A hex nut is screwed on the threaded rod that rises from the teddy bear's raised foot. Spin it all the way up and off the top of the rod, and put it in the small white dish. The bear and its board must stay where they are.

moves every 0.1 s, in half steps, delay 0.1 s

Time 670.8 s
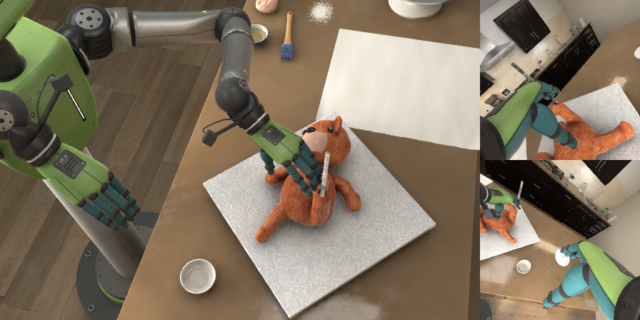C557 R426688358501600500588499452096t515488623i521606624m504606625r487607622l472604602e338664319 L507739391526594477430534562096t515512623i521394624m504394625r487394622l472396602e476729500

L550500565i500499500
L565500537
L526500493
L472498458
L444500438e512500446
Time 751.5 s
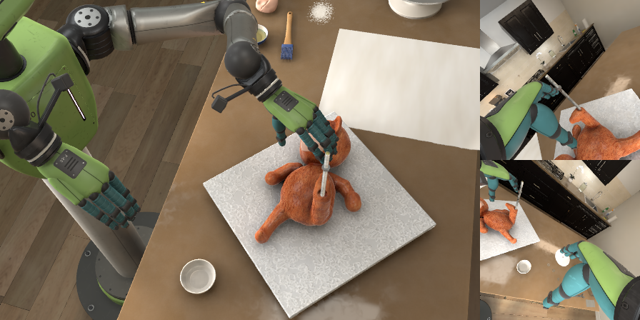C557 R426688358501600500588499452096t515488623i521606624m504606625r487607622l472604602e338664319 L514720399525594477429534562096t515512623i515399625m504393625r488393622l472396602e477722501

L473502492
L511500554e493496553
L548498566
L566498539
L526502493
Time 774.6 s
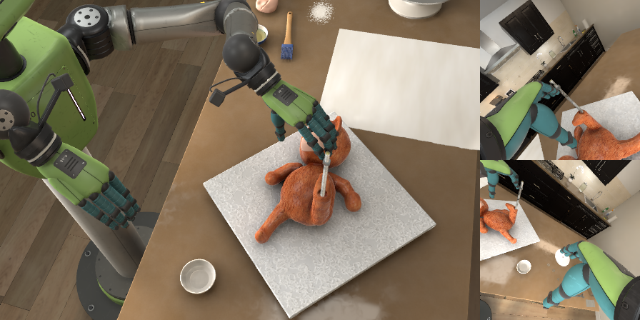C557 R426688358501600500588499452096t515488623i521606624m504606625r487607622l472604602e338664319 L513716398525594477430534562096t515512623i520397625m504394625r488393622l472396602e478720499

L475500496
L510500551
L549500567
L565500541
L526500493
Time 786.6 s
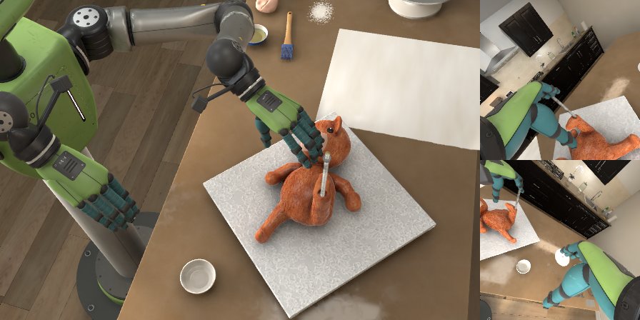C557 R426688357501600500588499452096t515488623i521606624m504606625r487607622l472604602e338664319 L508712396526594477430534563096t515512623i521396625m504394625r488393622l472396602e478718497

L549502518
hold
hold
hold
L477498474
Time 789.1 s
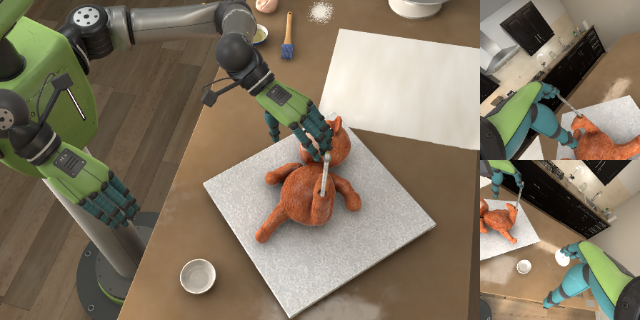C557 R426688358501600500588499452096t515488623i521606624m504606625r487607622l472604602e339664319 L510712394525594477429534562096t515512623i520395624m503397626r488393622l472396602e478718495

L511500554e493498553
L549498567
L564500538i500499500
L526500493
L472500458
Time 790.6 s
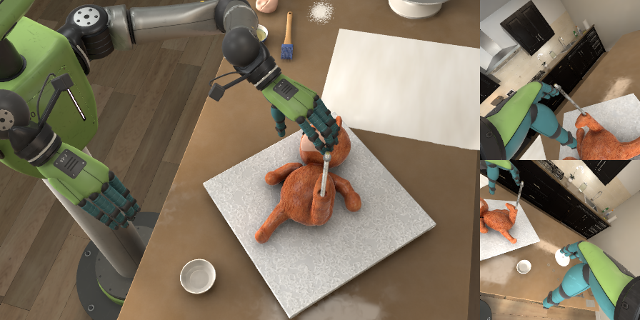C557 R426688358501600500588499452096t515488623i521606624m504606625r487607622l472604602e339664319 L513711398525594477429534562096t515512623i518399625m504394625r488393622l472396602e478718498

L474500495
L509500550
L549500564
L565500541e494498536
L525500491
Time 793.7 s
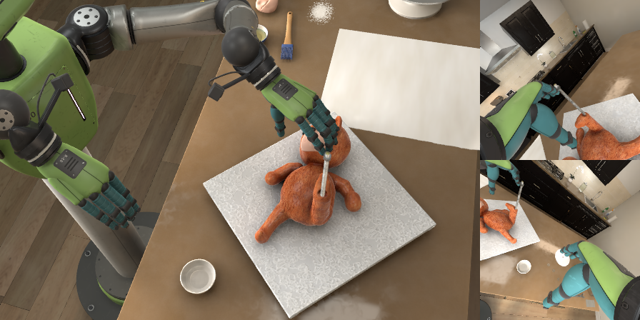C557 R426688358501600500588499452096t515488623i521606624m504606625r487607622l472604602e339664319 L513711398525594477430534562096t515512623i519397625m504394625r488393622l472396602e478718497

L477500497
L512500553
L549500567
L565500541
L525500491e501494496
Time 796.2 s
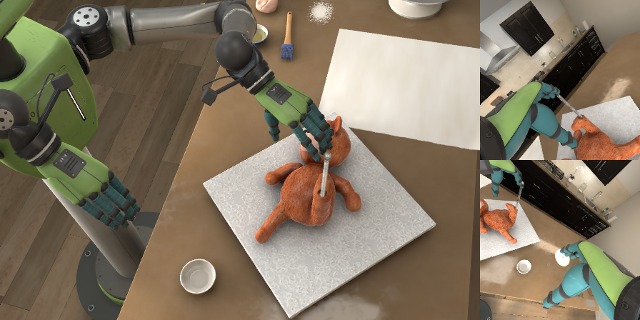C557 R426688358501600500588499452096t515488623i521606624m504606625r487607622l472604602e339664319 L510710394525594477430534562096t515512623i521395624m503397626r488393622l472396602e478718494

L510500551e495500552
L549498567e493500561
L565498541e494500533
L525502491
L474500456
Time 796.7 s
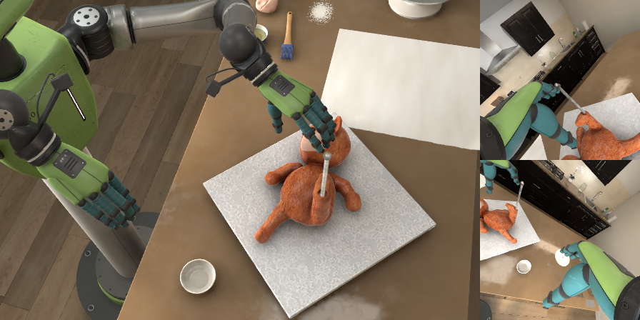C557 R426688358501600500588499452096t515488623i521606624m504606625r487607622l472604602e339664319 L515710401525594477430534563096t515512623i521394624m504394625r488393622l472396602e477718501

L444498438
L448500443i502496499
L475500496i501499500
L510498551
L549498567i499500500
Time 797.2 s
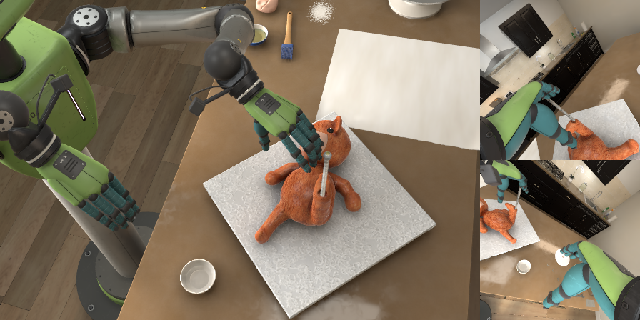C557 R426688357501600500588499452096t515488623i521606624m504606625r487607622l472604602e339664319 L506711392525594477430534563096t515512623i522394624m504394625r488393622l472396602e479717492

L568500543e494498536
L549502518
hold
hold
L500500500
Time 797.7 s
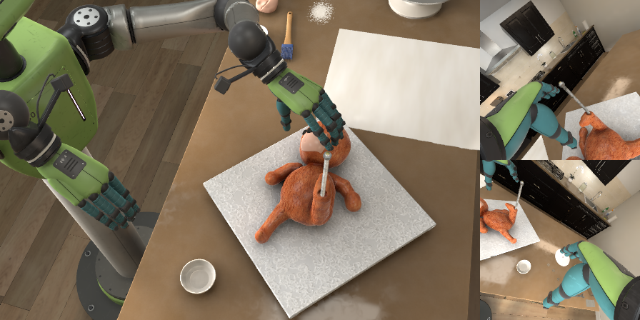C557 R426688358501600500588499452096t515488623i521606624m504606625r487607622l472604602e339664319 L517710402525594477430534563096t515512623i521394624m504394625r488393622l472396602e477718501

hold
hold
hold
L477500474
L453500447
L441498436i501500500
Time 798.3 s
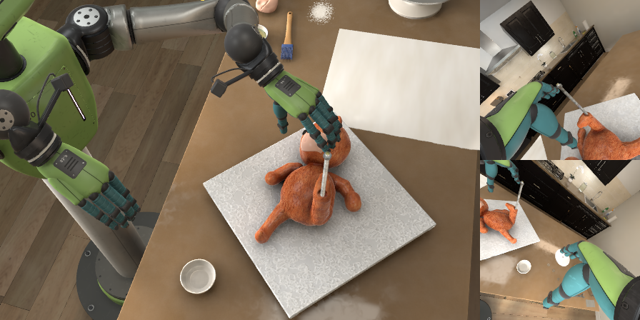C557 R426688358501600500588499452096t515488623i521606624m504606625r487607622l472604602e339664319 L515710399525594477429534562096t515512623i518397625m504394625r488393622l472396602e478718500

L448498443i503496499
L477500497i501499500
L513500554
L549498567e493502561
L564500538e496498535
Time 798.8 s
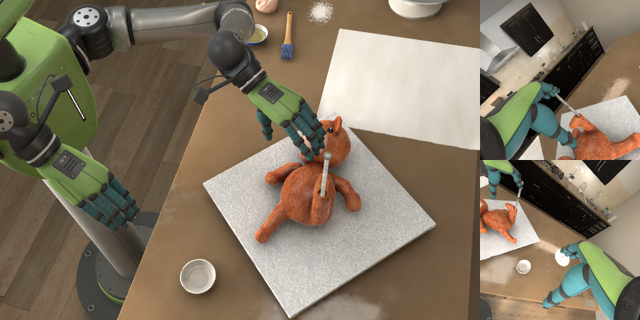C557 R426688358501600500588499452096t515488623i521606624m504606625r487607622l472604602e339665319 L509710399526594477430534563096t515512623i521394624m504394625r488393622l472396602e478718496

L525500491
L474500456
L446498437
L448500443
L475502496
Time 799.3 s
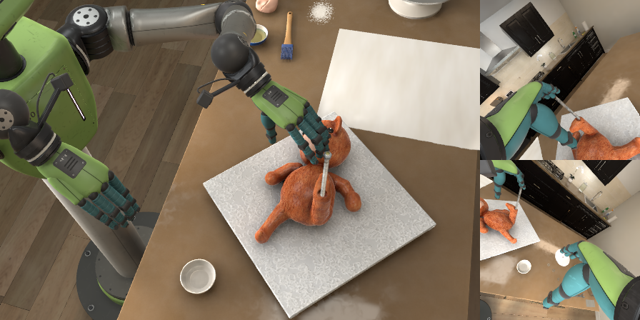C557 R426688358501600500588499452096t515488623i521606624m504606625r487607622l472604602e339664319 L509710393525594477429534562096t515512623i521395624m503395626r486396622l472396602e478717494

L509500553
L549498567
L564500538e496498535
L525500491
L472498458
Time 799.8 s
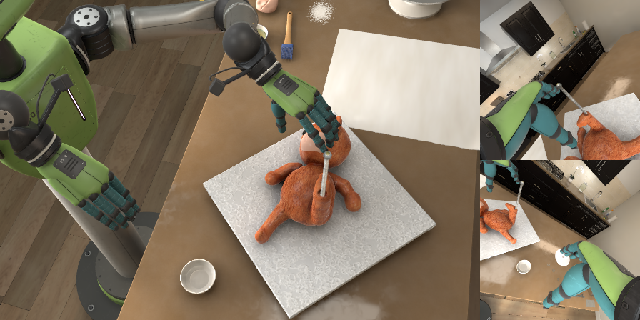C557 R426688358501600500588499452096t515488623i521606624m504606625r487607622l472604602e339665319 L516710401525594477430534563096t515512623i521394624m504394625r488393622l472396602e478718500

L444498438
L448500443i502496499
L475502496i500499500
L512500553
L549498564
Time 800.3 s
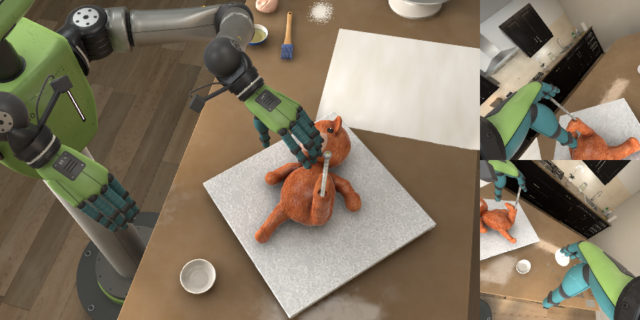C557 R425688357501600500588499452096t515488623i521606624m504606625r487607622l472604602e339664319 L507710394526594478430534563096t515512623i521394624m504394625r488393622l472396602e479717493

L564500538
L525502494
L474500459e505490468
L444498438
L446498442i502496499
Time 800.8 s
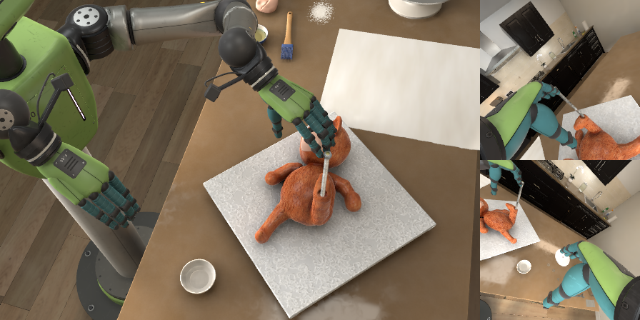C557 R426688358501600500588499452096t515488623i521606624m504606625r487607622l472604602e339665319 L512710396525594478429534562096t515512623i520396625m501397626r488393622l472396602e478717497

L475500496
L510500551
L549500567i500501500
L564500538
L525500491
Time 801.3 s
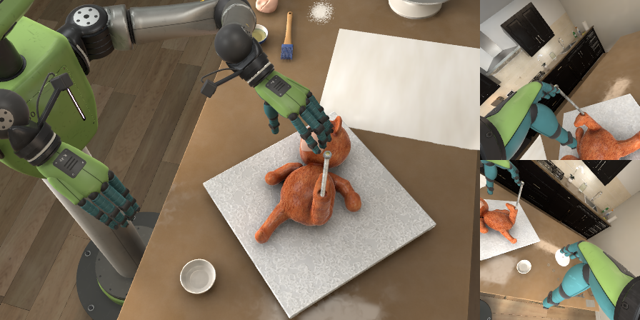C557 R426688358501600500588499452096t515488623i521606624m504606625r487607622l472604602e339665319 L513710401525594477430534563096t515512623i522395624m504394625r488393622l472396602e478718499

L472500458
L444498438i501499500e506490451
L448498443e505488455
L475500496i500499500e500496500
L510502551
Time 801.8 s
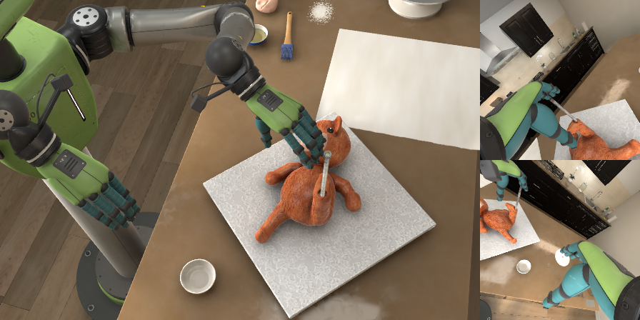C557 R426688358501600500588499452096t515488623i521606624m504606625r487607622l472604602e339664319 L506709391525594477430534563096t515512623i521395624m504394625r487394622l472396602e479716492

L551500568
L564500538
L526500493
L472500458
L444498438
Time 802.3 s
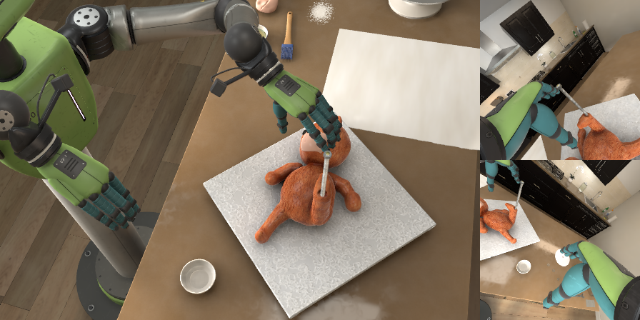C557 R426688358501600500588499452096t515488623i521606624m504606625r487607622l472604602e339665319 L515710399525594477429534562096t515512623i518398625m504394625r488393622l472396602e478718499

L448498443i502496499
L475500496e500494503
L510500551
L549498567
L563500537
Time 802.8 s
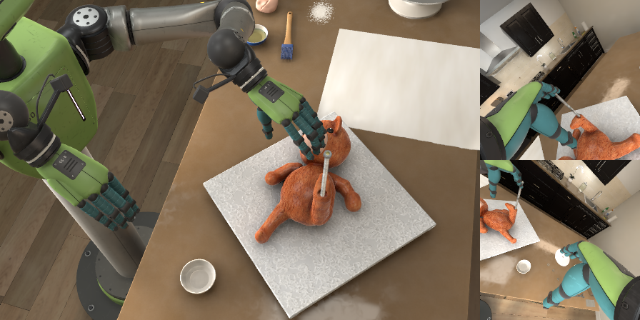C557 R426688358501600500588499452096t515488623i521606624m504606625r487607622l472604602e339665319 L509709399526594477430534562096t515512623i522394624m504394625r488393622l472396602e478717496

L525502491
L472500458
L444498438
L448498443
L475502496
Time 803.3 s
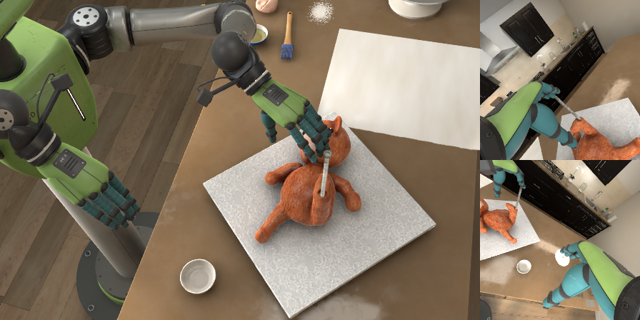C557 R426688358501600500588499452096t515488623i521606624m504606625r487607622l472604602e339665319 L509709393525594477429534562096t515512623i521395624m503395626r486396622l472396602e478717494

L510500551i500499500e495500552
L551498568e493500561
L564498538e495502532
L526502493e502500494
L472500458e506496464
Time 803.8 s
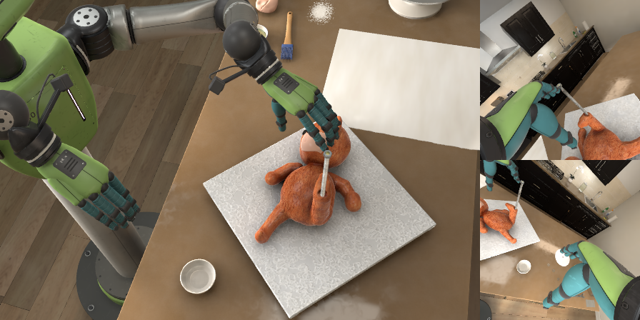C557 R426688358501600500588499452096t515488623i521606624m504606625r487607622l472604602e339665319 L516709401525594477430534563096t515512623i521394624m504394625r488393622l472396602e478717500

L443498437e505494448
L446498442i502496499
L475502496
L510502551
L548500566i499500500
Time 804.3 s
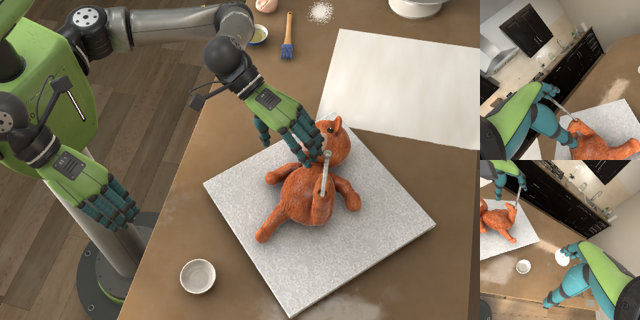C557 R425688357501600500588499452096t515488623i521606624m504606625r487607622l472604602e339665319 L507709394526594477430534563096t515512623i522394624m504394625r488393622l472396602e479716492

L564498538
L528500494
L472500458
L443500437e506490451
L443498440
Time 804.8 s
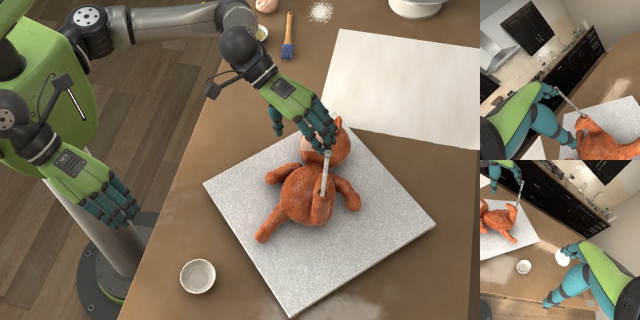C557 R426688358501600500588499452096t515488623i521606624m504606625r487607622l472604602e339665319 L512709396525594477429534562096t515512623i519397625m501397626r488393622l472396602e478717496

L475500496i501499500
L512502553
L548500566
L566500542
L549500518
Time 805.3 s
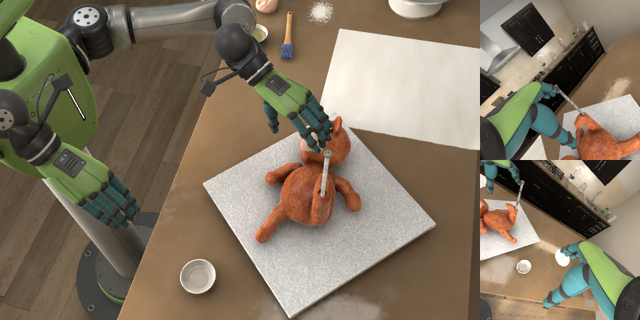C557 R426688358501600500588499452096t515488623i521606624m504606625r487607622l472604602e339665319 L513709401525594477430534563096t515512623i521394624m504394625r488393622l472396602e478717499

L518500506
hold
hold
L500500500
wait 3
L477500474
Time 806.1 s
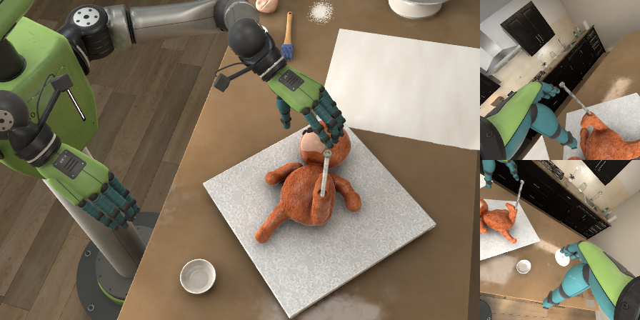C557 R426688358501600500588499452096t515488623i521606624m504606625r487607622l472604602e339665319 L517709402525594477430534563096t515512623i521394624m504394625r488393622l472396602e478718500

L454498448
L442498434e507488449
L449498445i502496499
L477502497
L512502553
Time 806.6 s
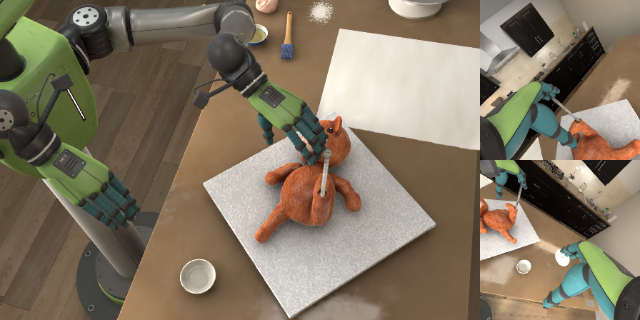C557 R426688357501600500588499452096t515488623i521606624m504606625r487607622l472604602e339665319 L506708390525594477430534563096t515512623i521394624m504394625r487394622l472396602e479716492

L549500567
L564498538
L526500493
L474500459
L446498439i501497499
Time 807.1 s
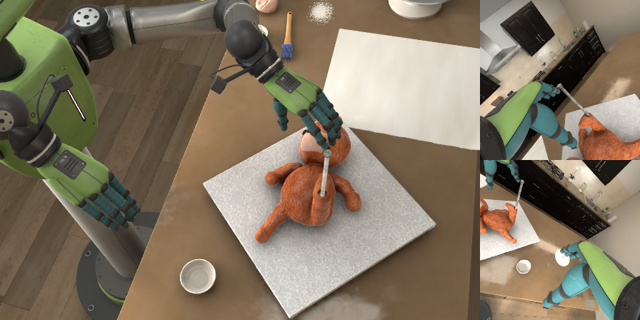C557 R426688358501600500588499452096t515488623i521606624m504606625r487607622l472604602e339665319 L515709400525594477430534563096t515512623i520397625m504394625r488393622l472396602e478717498

L448498443i501496499e505488455
L474500495i500499500
L512500553
L551500568
L565500541
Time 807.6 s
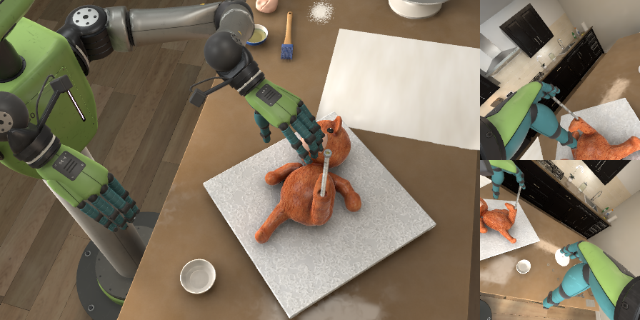C557 R426688357501600500588499452096t515488623i521606624m504606625r487607622l472604602e339665319 L508708396526594477430534563096t515512623i521394624m504394625r488393622l472396602e478716496

L525500491
L474498456
L444500438
L446500442
L474502495e500494500
